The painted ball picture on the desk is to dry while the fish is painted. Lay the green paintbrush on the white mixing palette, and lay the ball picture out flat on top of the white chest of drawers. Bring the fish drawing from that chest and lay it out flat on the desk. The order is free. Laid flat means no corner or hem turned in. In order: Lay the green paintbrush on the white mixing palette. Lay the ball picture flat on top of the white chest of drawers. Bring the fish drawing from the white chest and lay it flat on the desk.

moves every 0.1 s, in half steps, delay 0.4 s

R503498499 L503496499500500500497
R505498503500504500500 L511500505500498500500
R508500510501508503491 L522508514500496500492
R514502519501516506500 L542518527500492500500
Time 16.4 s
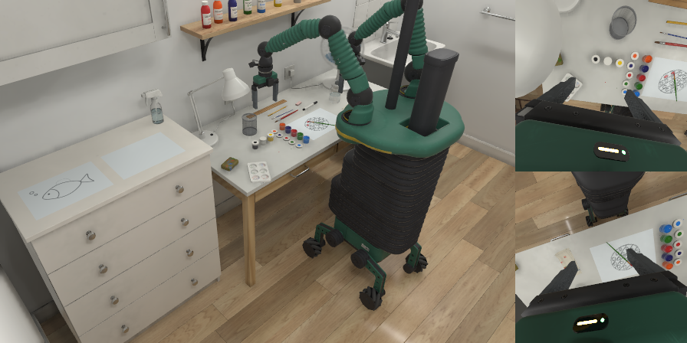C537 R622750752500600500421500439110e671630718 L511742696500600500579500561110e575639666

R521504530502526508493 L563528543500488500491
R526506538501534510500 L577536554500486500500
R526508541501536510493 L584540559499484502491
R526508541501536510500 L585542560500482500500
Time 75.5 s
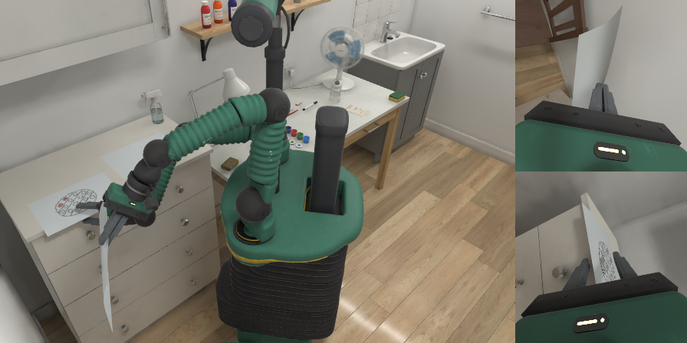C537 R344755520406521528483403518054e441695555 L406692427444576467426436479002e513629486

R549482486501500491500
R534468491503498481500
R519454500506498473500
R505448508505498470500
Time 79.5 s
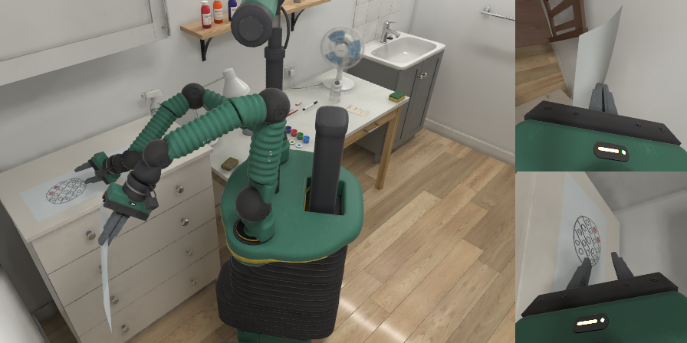C537 R338739556415547525455412513046e447670586 L406692426444576467426436479002e513629486

R603478540496494481496e591432525
R603478540496494481500e598434513
R603478540497494482496e607434493
R599478538496496483500e611438471
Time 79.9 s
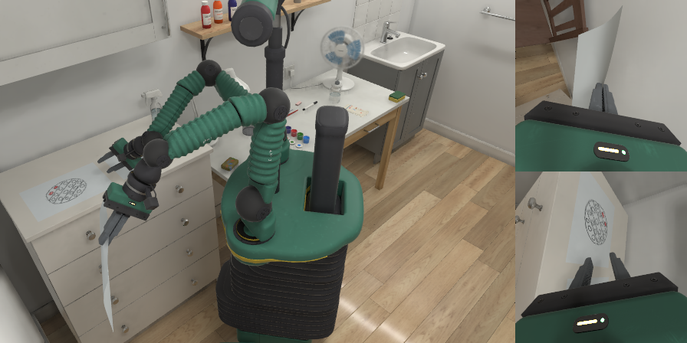C537 R359734564420557519444418513039e462653596 L406692427444576467426436479002e513629486

R593480533496496483500e606446454
R570486524497496486500 L503498499
R547490516497498491500
R523496508499498494500
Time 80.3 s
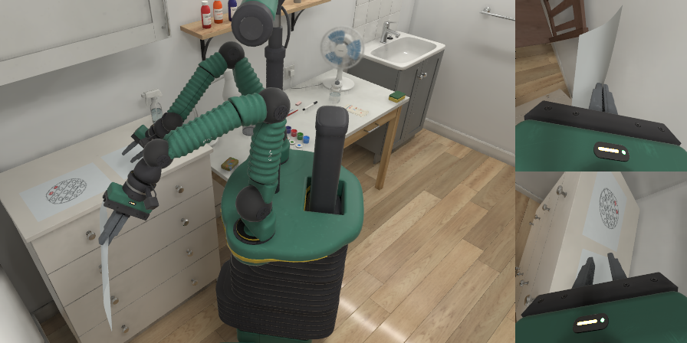C537 R378730572426566514435425513031e483638599 L406692427444576467426436479002e513629486

hold
hold
hold
hold
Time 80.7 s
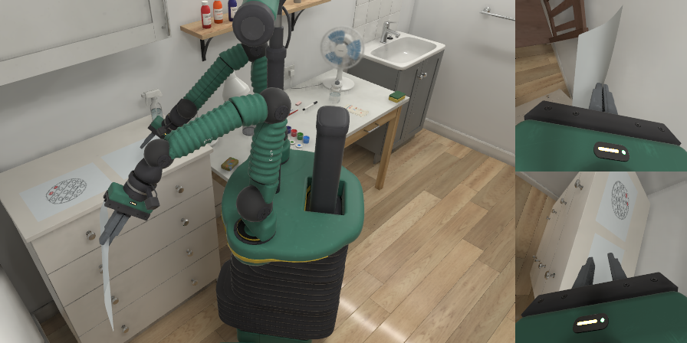C537 R395727578433573511428432512031e501630588 L407692427444576466426436479002e513629486

hold
hold
R502496501
B495499500
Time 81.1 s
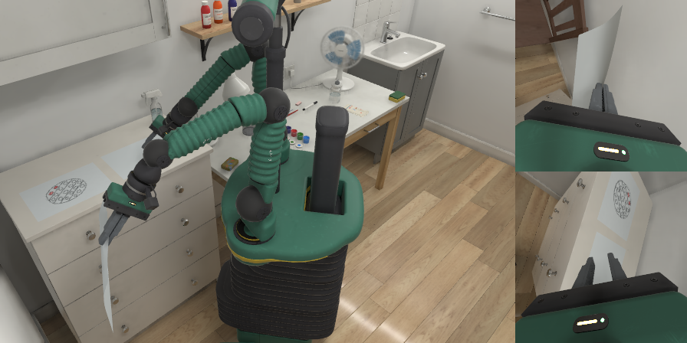C537 R396727579434574510427433512031e502629588 L406692427444576467426436479002e513628486

B487496500
B477493500
B468491500
B460489500
B453486500
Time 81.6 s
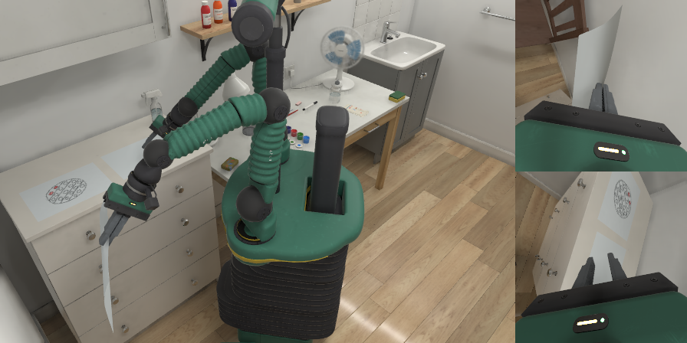C537 R397727578434575510426433512031e503629588 L407693427444576467426436479002e514628486

B447485501
B442484501
B439483500
B437482500
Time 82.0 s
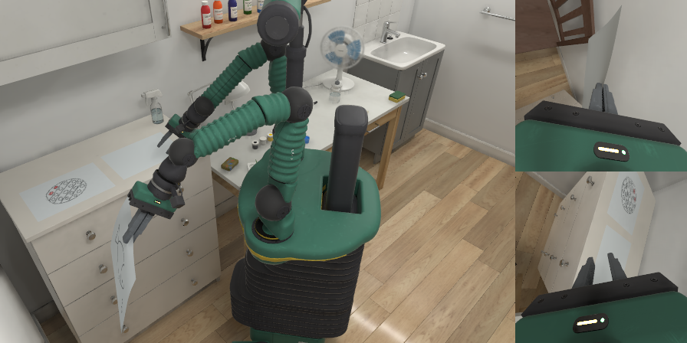C537 R413727580434574510427433512031e517629589 L424692428444576467426436479002e528629488

B436482500
B437482500
B440483500
B443484500
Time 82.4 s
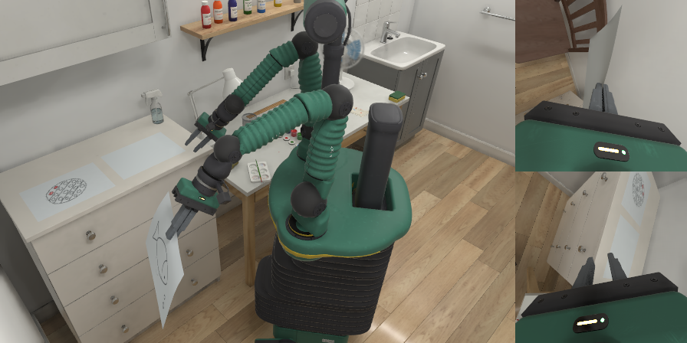C537 R441727583434574510427433511031e543629592 L451692431444576466426436479002e554629491

B448485501
B455487501
B462489500
B470491500
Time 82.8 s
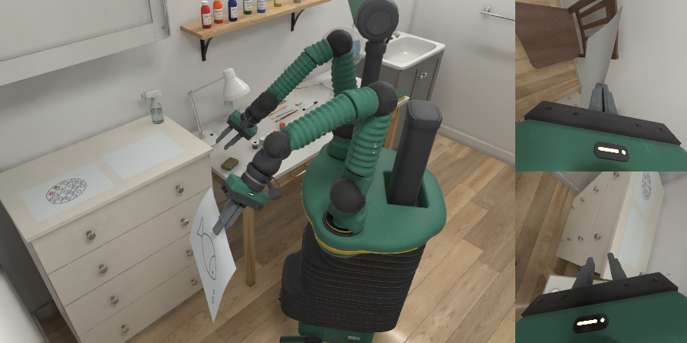C537 R466727586434574510427433511031e572629596 L477692435444575466426436479002e583628494

B479494500
B489497500
B496498499
B498495497
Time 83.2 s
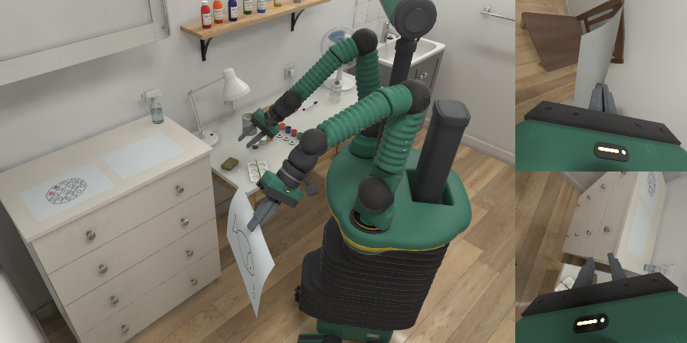C537 R488726589433574510427433511031e593629598 L499692437443575466427435479002e604629497

B496490493
B492484488
B488477484
B485471481
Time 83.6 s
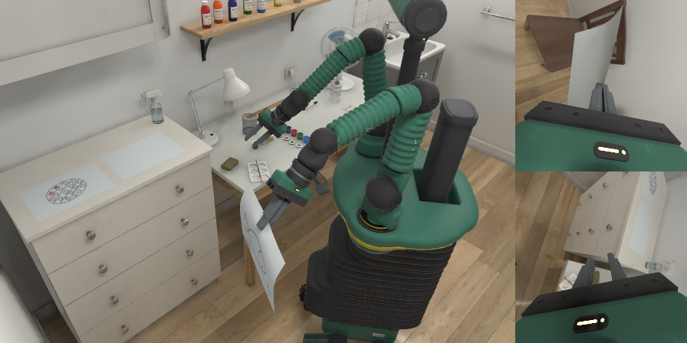C537 R494727590434574510427433512031e600629599 L504692438444575467426436479002e611629498

B483467478
B480462474
B477458471
B475454468
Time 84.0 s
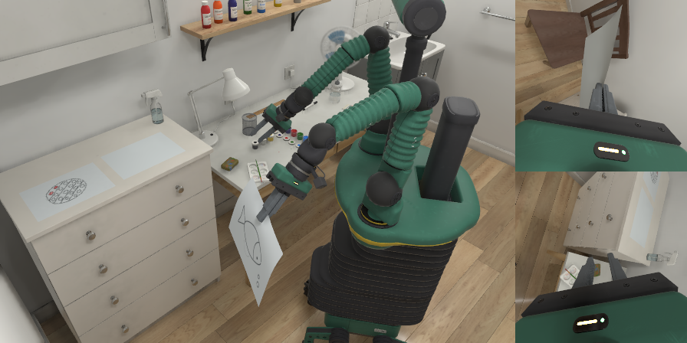C537 R501727602434574513427433514031e607629606 L505693450443576469425436482002e614629504

B473450465
B471447463
B469444461
B468442459
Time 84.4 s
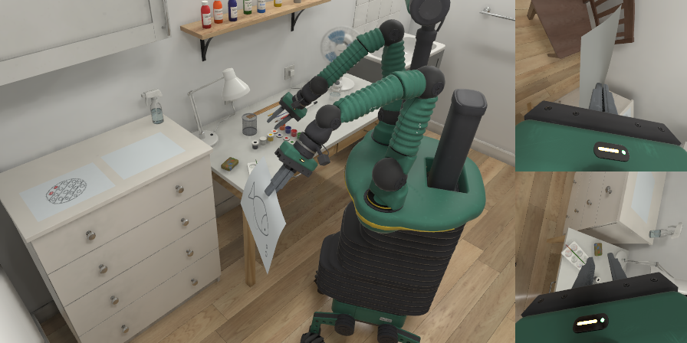C537 R520727628436574518429433521031e624629622 L511693476440576474424436488002e624629520

B467440458
B466439458
B465438457
B466438457
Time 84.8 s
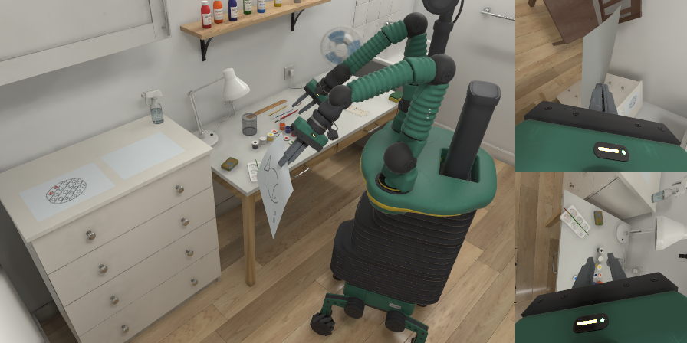C537 R549727661438574526432433529031e651629642 L523692511438576481423436497002e639629540

B466439457
B466440458
B468442460
B469444461
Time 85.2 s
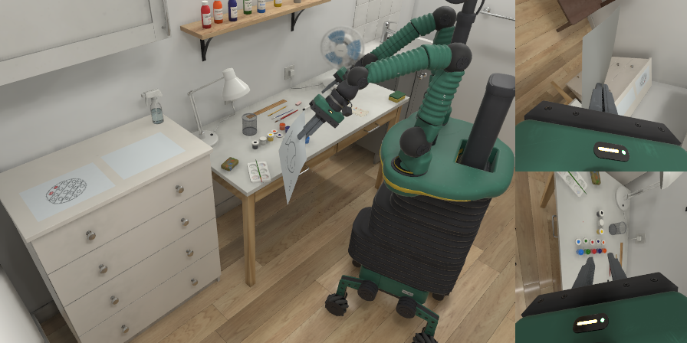C537 R587727693442574534436433538031e685629661 L541692548436576489424436507002e659629562

B470446462
B472449465
B475453468
B477457470
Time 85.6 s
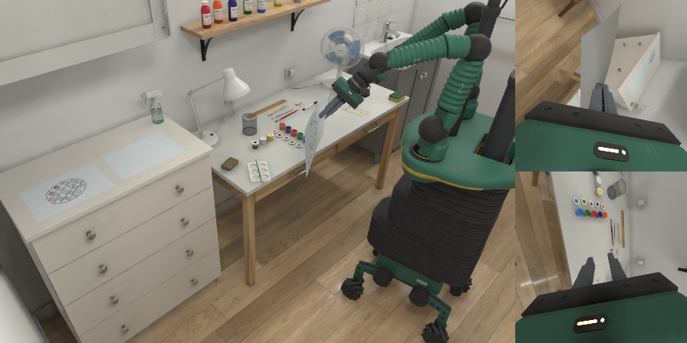C537 R628727720447574541442433546031e720629675 L563692582434576498425436517002e682629580

B479462473
B482467477
B485472480
B488477484
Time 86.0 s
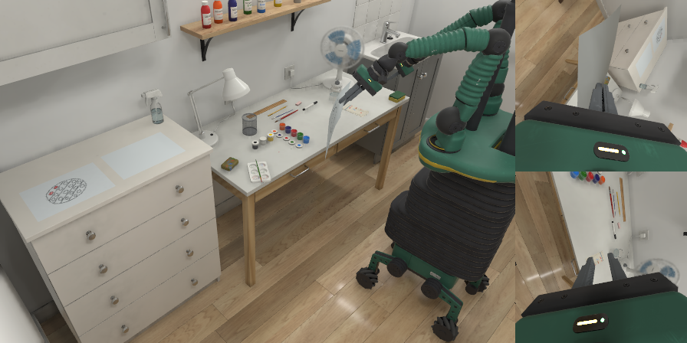C537 R664727738451574546447433552031e752629683 L585692608435575505428436525002e703628593

B491482488
B494488492
B497494496
hold
